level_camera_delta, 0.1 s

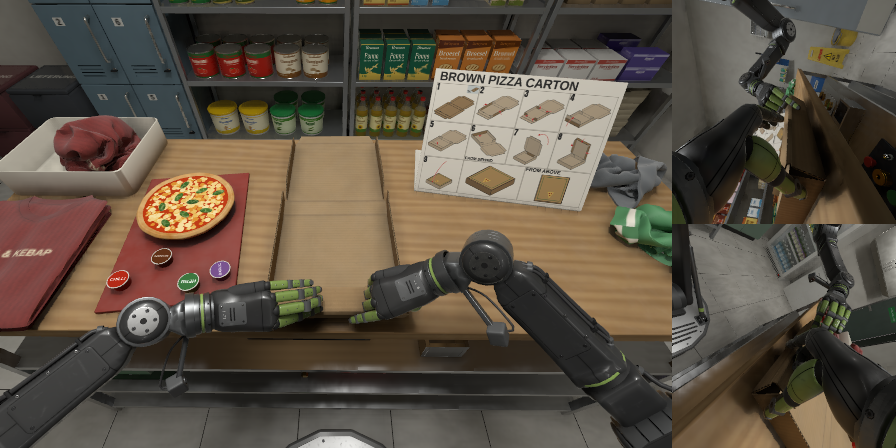R 84 539 260, -18 94 29, -93 -7 -35, 70, tips 11 -12 123, 16 102 125, 7 44 74, -10 40 66, -21 39 60. L -83 519 263, 49 64 59, -87 41 28, 96, tips 14 18 121, 21 -104 125, 4 -106 125, -12 -107 122, -28 -105 102. Base. Head 0 49. Camera 577, 0 75 66, 100 0 0

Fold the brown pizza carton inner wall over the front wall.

R494499504495508500485t498514503i498505498m500499501r500500500l500500501 L506499498501499499497t501490503i500498499r500500500l499500500 B500500500 E501499
